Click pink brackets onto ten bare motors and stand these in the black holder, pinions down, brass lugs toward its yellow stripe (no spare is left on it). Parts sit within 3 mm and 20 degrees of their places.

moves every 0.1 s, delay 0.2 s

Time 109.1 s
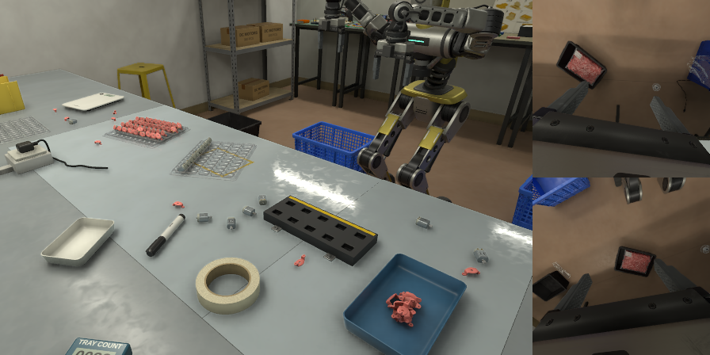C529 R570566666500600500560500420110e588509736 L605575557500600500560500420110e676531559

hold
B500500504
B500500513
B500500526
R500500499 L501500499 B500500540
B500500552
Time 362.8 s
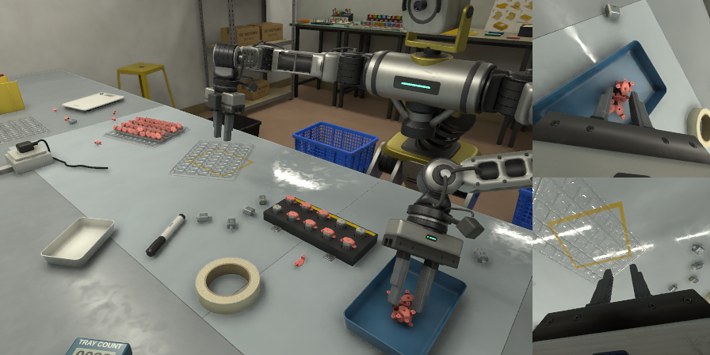C529 R468593481488598487573500432031e496553555 L553613349467576444406467509030e642558376

L500500500
hold
hold
hold
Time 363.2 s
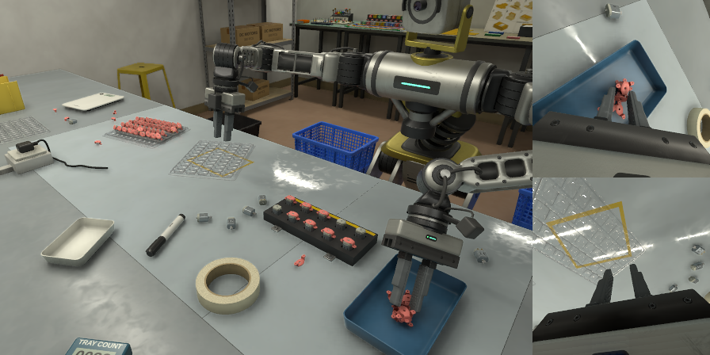C529 R468593481488598487573500432031e496553555 L553613349467576444406467509023e642558376

L500499500
L500496500
L500492500
L500488502501500498500
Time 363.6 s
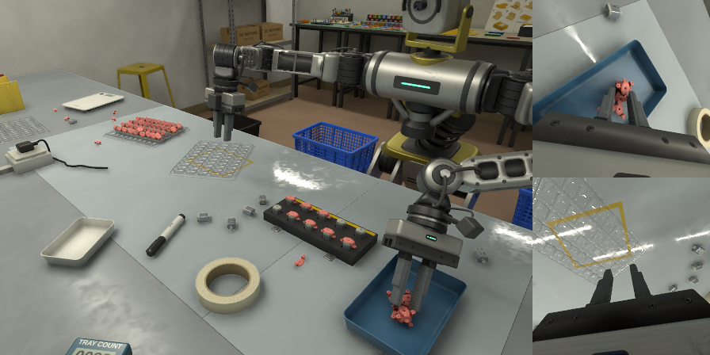C529 R468593481488598487573500432031e496553555 L553612349467576444406467509023e642558376

L500486509505501494500
L498484517510502488500
L497485528516503481500
L497487535520503477500
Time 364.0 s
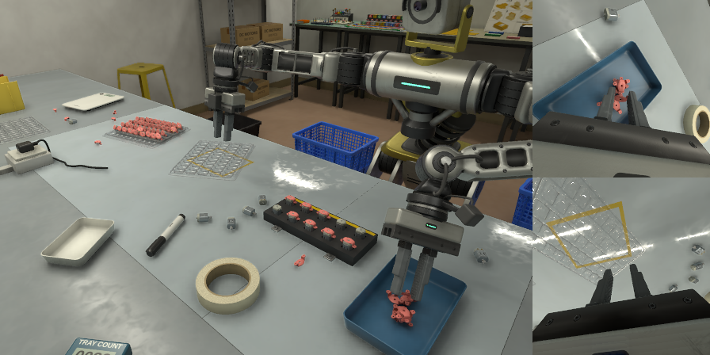C529 R468593481488598487573500432031e496553555 L553606353474583450404474508023e639554377

L498490531518503481500
L499494521512503488500
L500498509506501495500
L500499503502500498500
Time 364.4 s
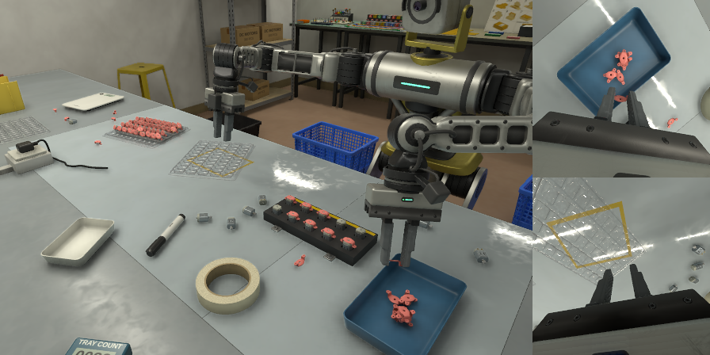C529 R468593481488598487573500432031e496553555 L552602365496596473401499510023e627550379

L500500500
hold
hold
hold
hold
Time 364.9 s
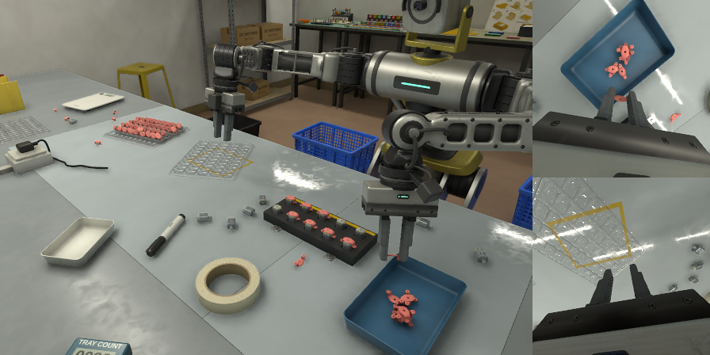C529 R468593481488598487573500432031e496553555 L552602366498597474400500510023e625549379

hold
L500501499
Le500497501
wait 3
L495500506500493503500
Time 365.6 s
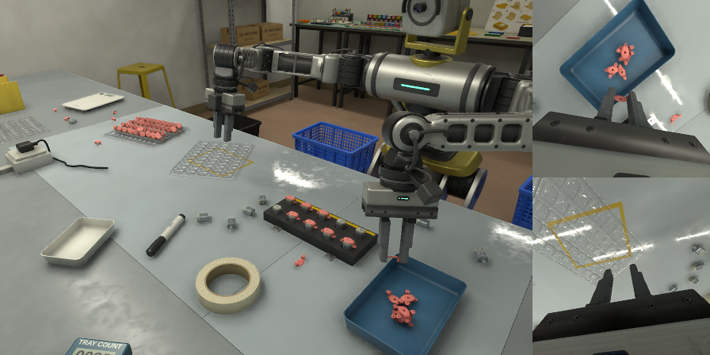C529 R468593481488598487573500432031e496554555 L552602365498597474400500510023e626549380

L489500512501484506500
L479500522501470511500
L470500531502458515500
L464500538504451517500e471503511
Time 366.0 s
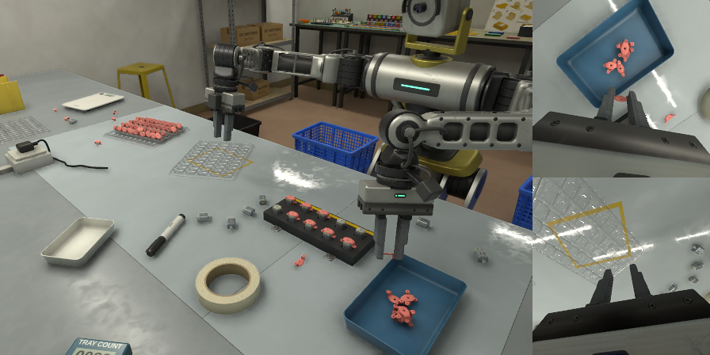C529 R468593481488598487573500432031e496554555 L549602369496597475400494493023e622549381

L463500539505448518500e469500514
L463499539505447519500
L463500539506447519500
L463500539508447519500
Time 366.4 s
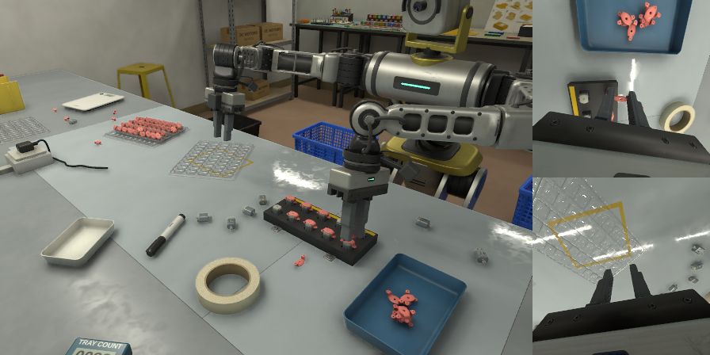C529 R468593481488598487573500432031e496553555 L534602385490596474434474430023e609550387

L462500539509447519500
L462500539510448519500e469505526
L463500539510449519500e471502528
L467502534509453517500e474504528
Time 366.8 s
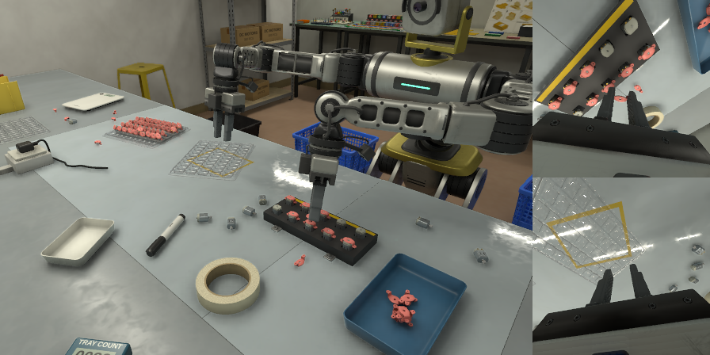C529 R468593481488598487573500432031e496553555 L518602402483595475510477403023e594553397

L473506529508461514500
L483511519506475510500
L491514509504487505500
L497511502
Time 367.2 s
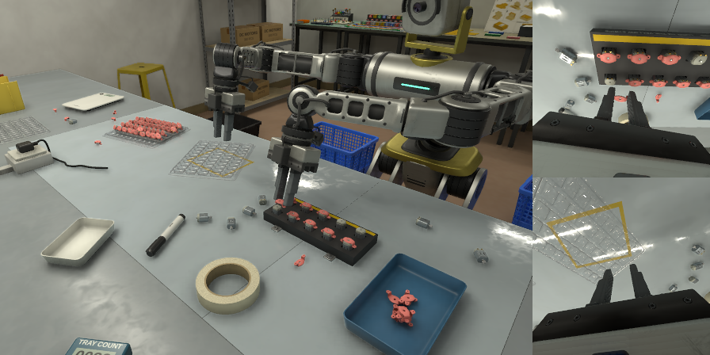C529 R468593481488598487573500432031e496553555 L505604415478594475568496427023e585556407

L500507501500499501500
L500503500
L500501499500500500500
hold
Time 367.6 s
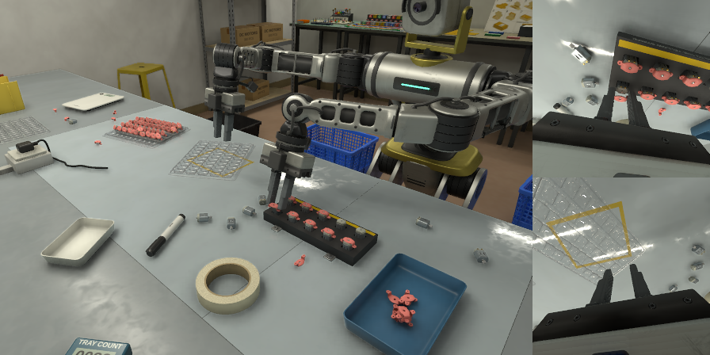C529 R468593481488598487573500432031e496553555 L504608417476594475573500432023e585558408

hold
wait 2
L501500501
L501500502499500501500
L503500503
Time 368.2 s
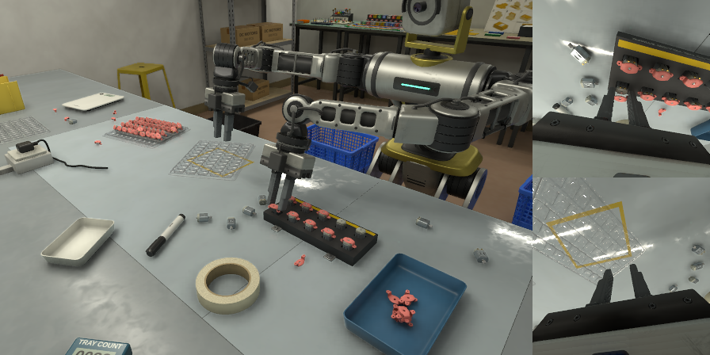C529 R468593481488598487573500432031e496553555 L504608417477594475573500432023e585558408

L504501504499500501500
L504501504
L503501503
L502502502
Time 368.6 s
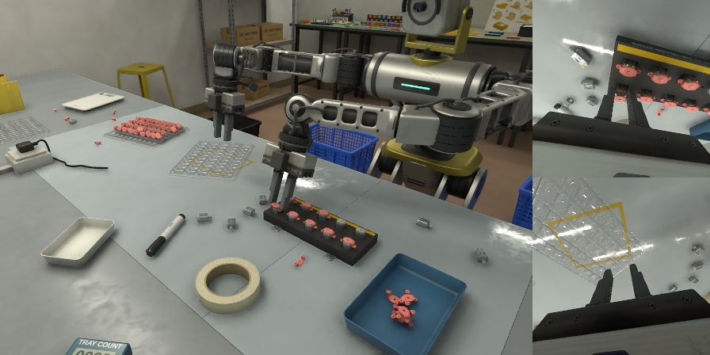C529 R468593481488598487573500432031e496553555 L505608418475593474573500432023e586558406

L501504501
L500504500
L500503500
hold
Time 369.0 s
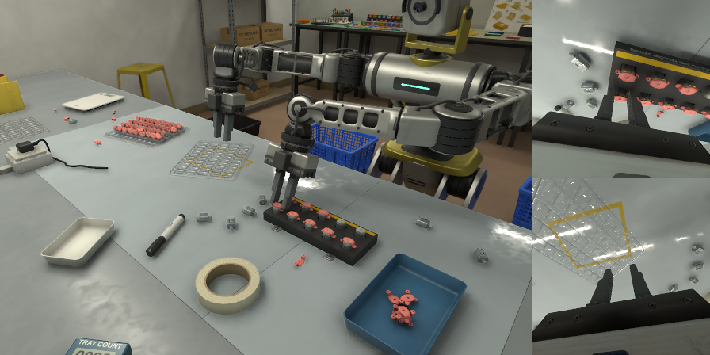C529 R468593481488598487573500432031e496553555 L506609419475593474573500432023e586559406

hold
hold
L500505499
L499508499
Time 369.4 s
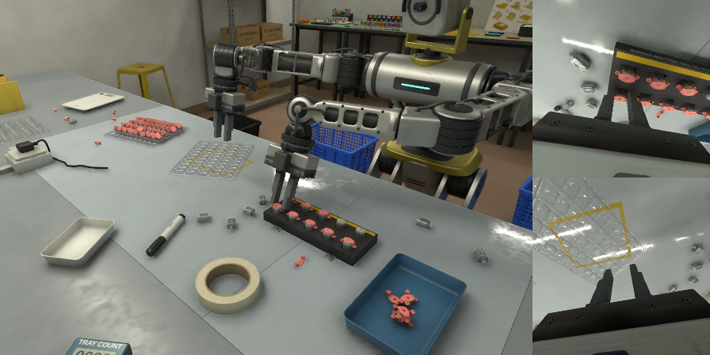C529 R468593481488598487573500432031e496553555 L506609419475593474573500432023e586559406

L499512499
L499515498
L499517498
L499519498
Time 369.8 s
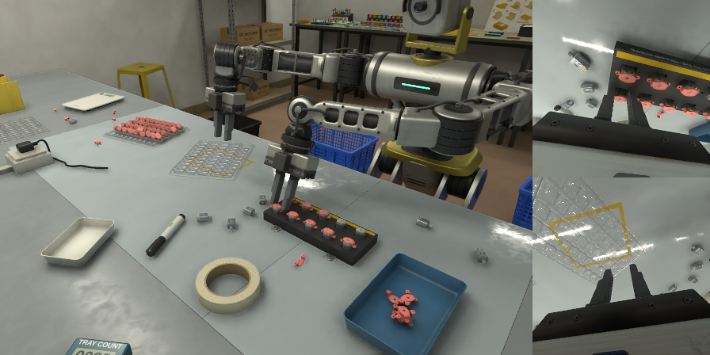C529 R468592481488598487573500432031e496553555 L505609419474593473574501432023e586559406

hold
hold
L499518498
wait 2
L499516499
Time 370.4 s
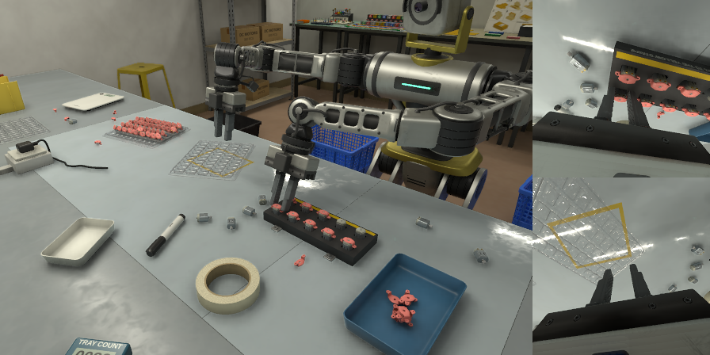C529 R468592481488598487573500432031e496553555 L505610418473592472574501432023e586560406

L499513499
L500509499
L501503500
L501499501
L501495501
L500493501
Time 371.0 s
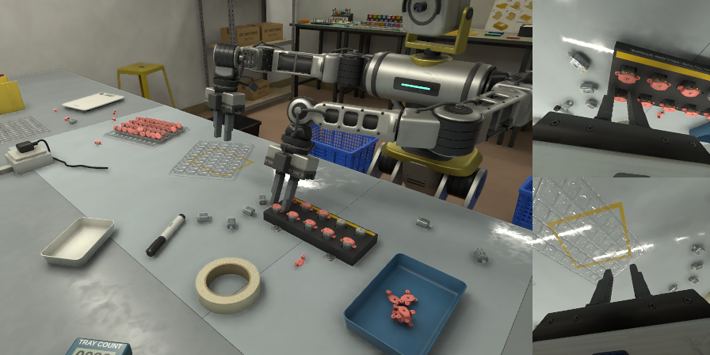C529 R468593481488598487573500432031e496554555 L505610419475593473573500432023e586560406

L500494500
hold
hold
hold
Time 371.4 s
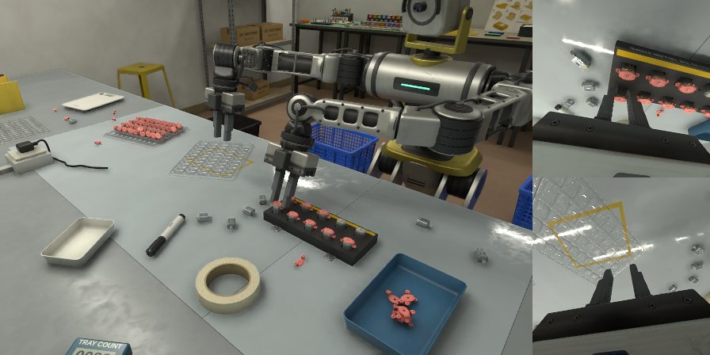C529 R468593481488598487573500432031e496553555 L505607419475593474573500432023e586559406

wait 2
L500502501
L500504501
L500505500
L501504500
hold
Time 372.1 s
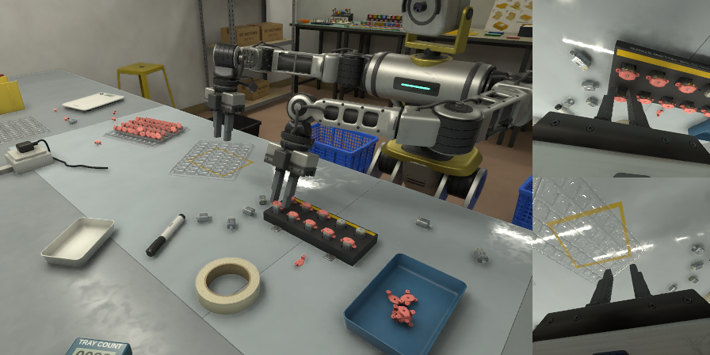C529 R468593481488598487573500432031e496553555 L505608419475593474573500432023e586559406

hold
L500501501
hold
L500500500500500500510
L500500500500500500508
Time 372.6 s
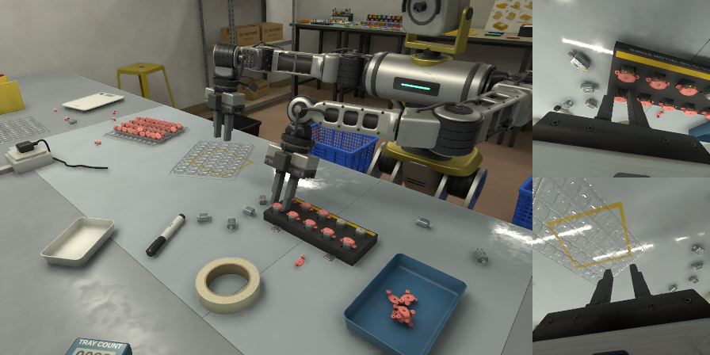C529 R468593481488598487573500432031e496553555 L505609419475593473573500432023e586560406

hold
L500500500
hold
hold
hold
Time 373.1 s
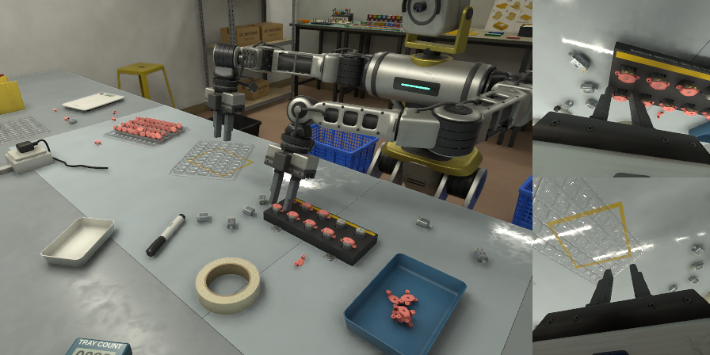C529 R468593481488598487573500432031e496553555 L506609419475593473573500432031e586560406

L500498500
L500495499
L502489497500501499500
Re500501500 L505485492501502498500e504488494
L512485481502505496500
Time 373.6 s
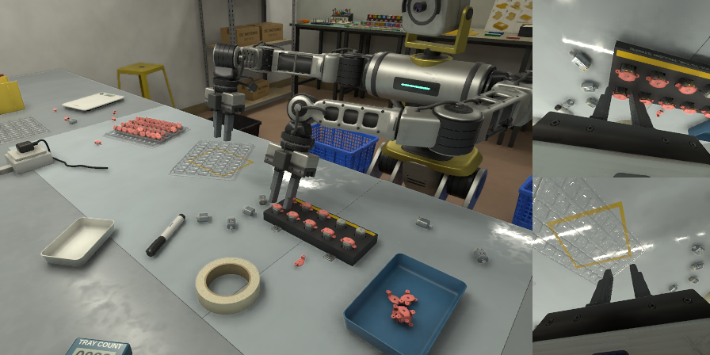C529 R468593481488598487573500432031e496553555 L506607418476593474573500432031e586558406

L519489470502508494500
L525495459503511492500
L529499454505513491500
L530501451506514491500
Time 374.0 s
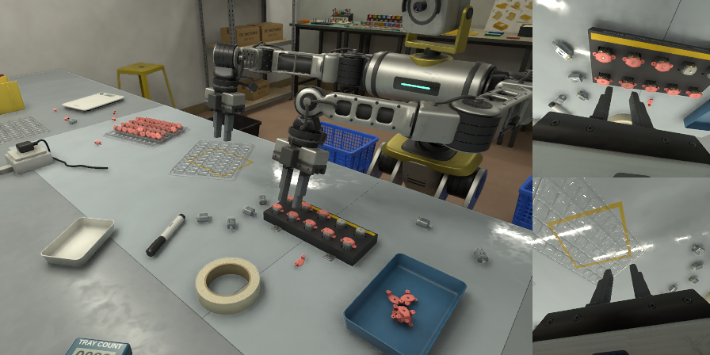C529 R468593481488598487573500432031e496554555 L513602406481596479565496424031e593555398

L530501451505514491500
Re500500499 L530501451505514491500e520498485
L531501452506514491500e516497489
Re500498499 L529501454506513492500e513498492
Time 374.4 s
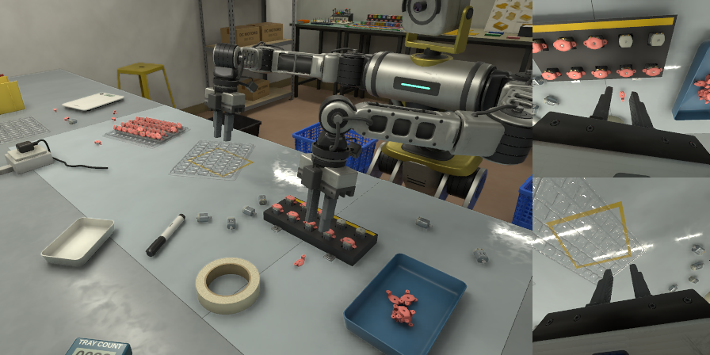C529 R468593481488598487573500432031e496554555 L528602383492599492545496411031e603556390

L526500458505512494500e508500494
Re500497501 L519500469504509496500e504497498
L513502481502506497500e502499499
L505501491
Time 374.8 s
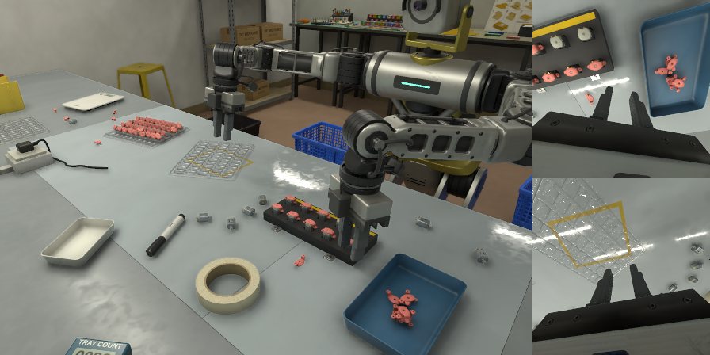C529 R468592481488598487573500432031e496553555 L537602368498600500532500405031e607555387

hold
hold
hold
hold
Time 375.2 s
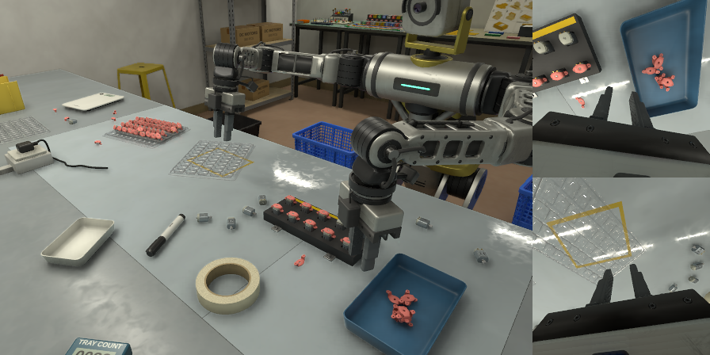C529 R468593481488598487573500432031e496554555 L538603366500600500529500404031e607555387

L500500500
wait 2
L501500498500493499500
L503500496500484499500
L505501493498470499500
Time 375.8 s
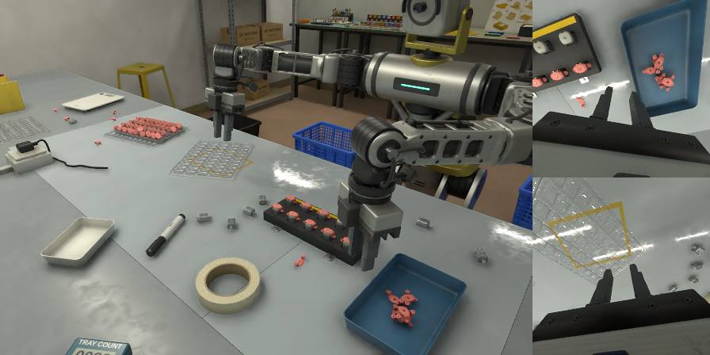C529 R468593481488598487573500432031e496554555 L539603366500600500533500406031e607555387

L508502490497457499500
L509502489497450499500
L509502488496447499500e502498499
L509502488495446499500e501497499
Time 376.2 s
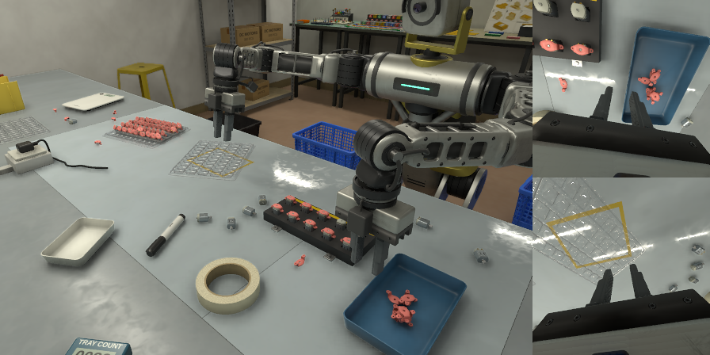C529 R468593481488598487573500432031e496554555 L542603362503600497579496438031e608556387

L509501488495445500500e502499499
L510502488494445501500e503501498
L510503488494445501500e505501499
L509501488493446502500
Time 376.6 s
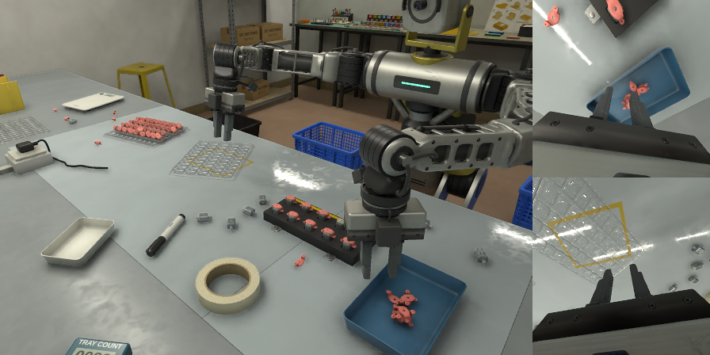C529 R468593481488598487573500432031e496553555 L546604357507600493599494514031e609555386

L509501487492446503500
L509501488492446503500
L510502488492446503500
L508503489492450503500
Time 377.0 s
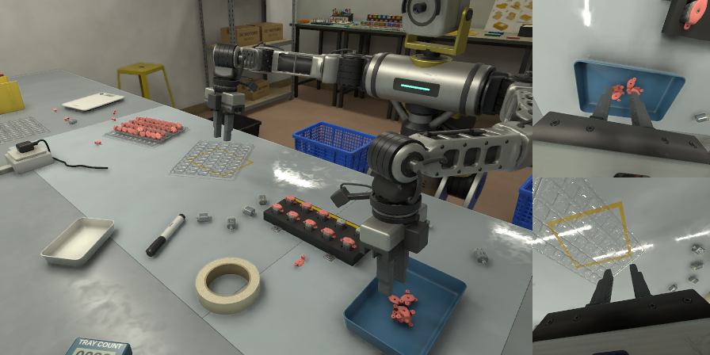C529 R468593481488598487573500432031e496554555 L550605351510599489559503581031e610556385

L507504490492457503500e501500500
L505504494494470502500
L503503496497483502500
L501503499499493501500
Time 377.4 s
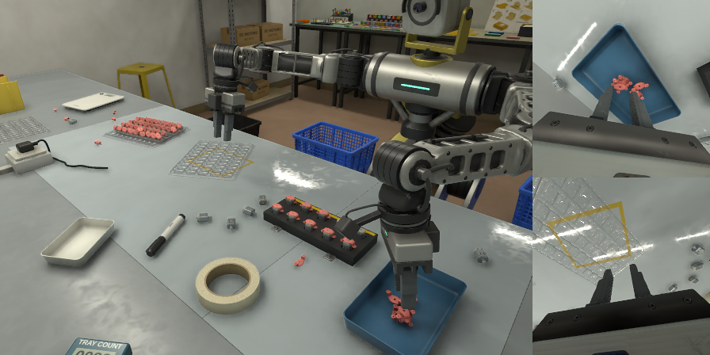C529 R468593481488598487573500432031e496554555 L553606347514598486501514599031e610557385

hold
L500500500
hold
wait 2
L500502500
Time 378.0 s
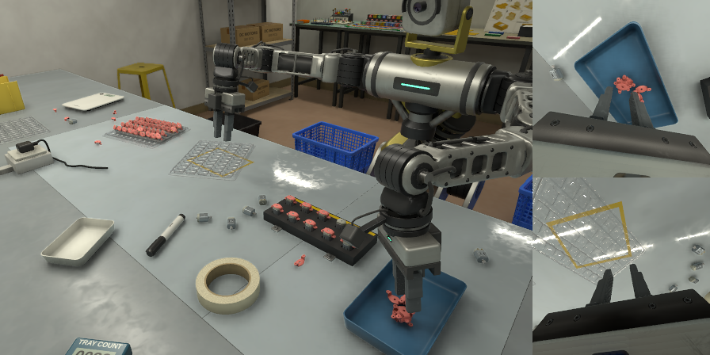C529 R468593481488598487573500432031e496554555 L553607347514598486494515599031e610557385

L501506499
L501510499
L501511499
L501510499
L501507499
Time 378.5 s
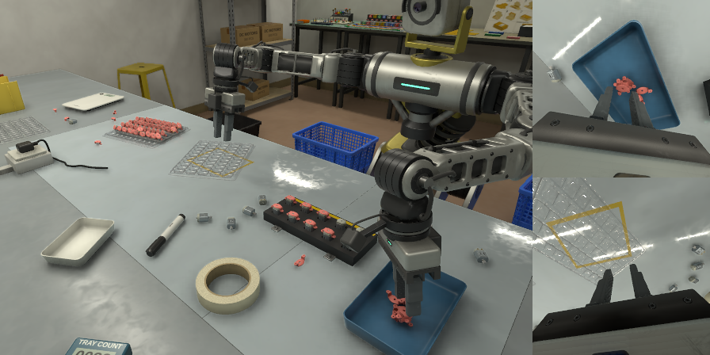C529 R468593481488598487573500432031e496554555 L553610347514598486495515599031e611559385

L500504499
L500501500
hold
hold
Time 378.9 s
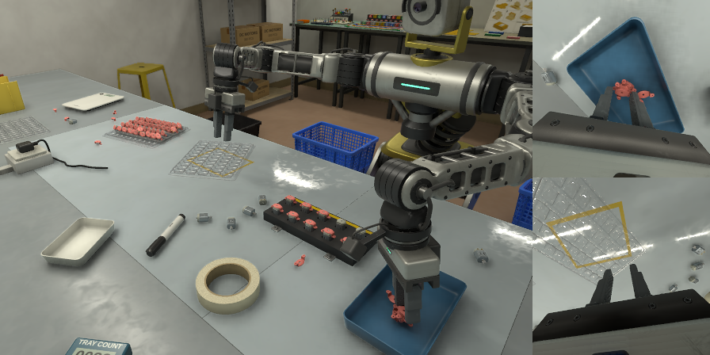C529 R468593481488598487573500432031e496554555 L553612346514598486494515599031e611560385

hold
L500500500500499500469
hold
hold
hold
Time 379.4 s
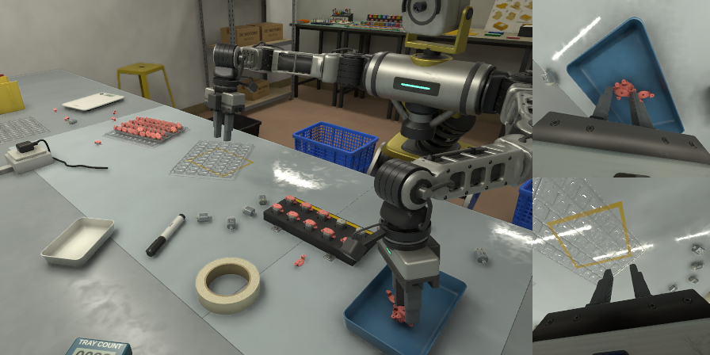C529 R468593481488598487573500432031e496554555 L553612346514598486494515599023e611560385

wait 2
L500499500
L500497500
L500494500
L501492500
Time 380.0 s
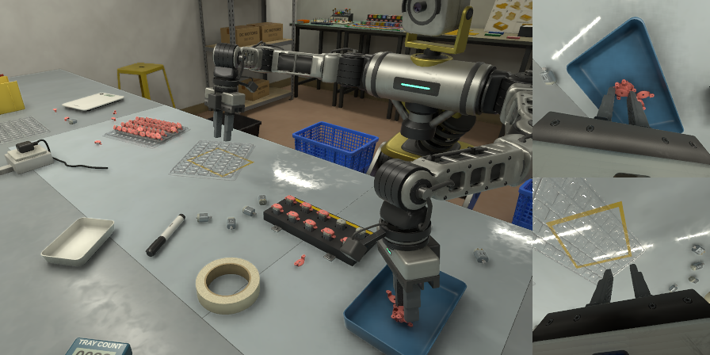C529 R468593481488598487573500432031e496554555 L553612346514598486494515599023e611560385

L503488503502500500500
L507485508504500500500
L514484515507500500500
L519485520509500501500
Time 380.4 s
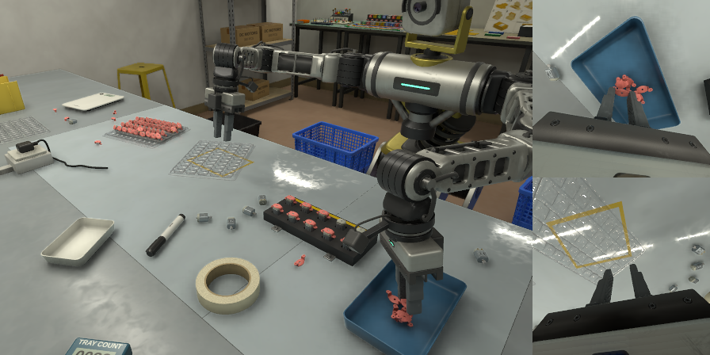C529 R468593481488598487573500432031e496554555 L555607348514598489494512599023e613558384

Re500500500 L517489518508500501500e522496491
L512494513506500500500
L506497507
hold
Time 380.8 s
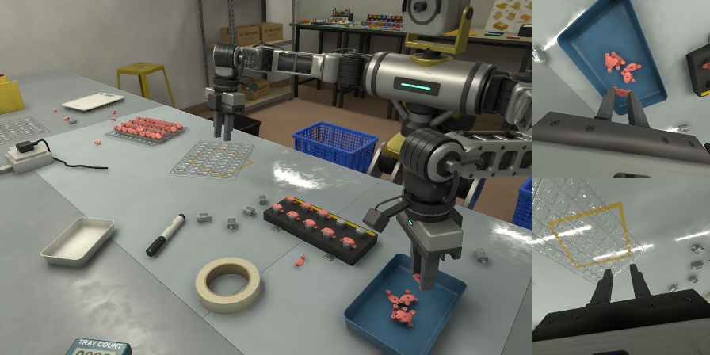C529 R468593481488598487573500432031e496554555 L562602355513599499494502600023e621556380

L500500500501500500500
hold
hold
hold
